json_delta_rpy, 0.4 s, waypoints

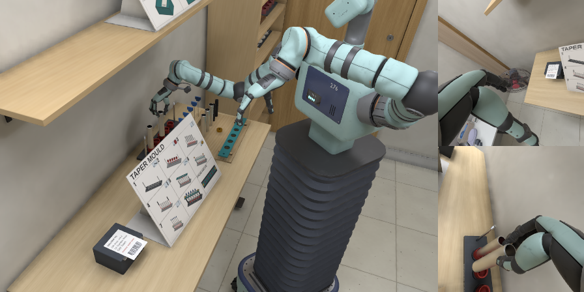R 445 -505 200, 1 2 -100, 100 -6 0, 17, tips 13 23 104, 19 52 106, 3 54 105. L 440 113 551, 0 0 -100, -100 0 0, 81, tips 13 10 103, 18 -89 104, 3 -90 105. Base. Camera 949 743 1067, -43 -67 -61, -86 51 5

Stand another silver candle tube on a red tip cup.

{"right": {"position": {"x": 13.1, "y": -37.8, "z": -42.9}, "rotation": {"roll": -0.3, "pitch": -0.6, "yaw": -0.2}, "grip": 0.03, "thumb": {"thumb_x": 2.4, "thumb_y": 16.9, "thumb_z": -5.0}, "index": {"index_x": -1.2, "index_y": -11.5, "index_z": -3.8}, "middle": {"middle_x": 0.6, "middle_y": -4.4, "middle_z": -1.5}}, "left": {"position": {"x": -0.2, "y": -0.2, "z": 0.0}}, "base": {"forward": 0.1, "left": 0.0, "turn_left": 0.0}}
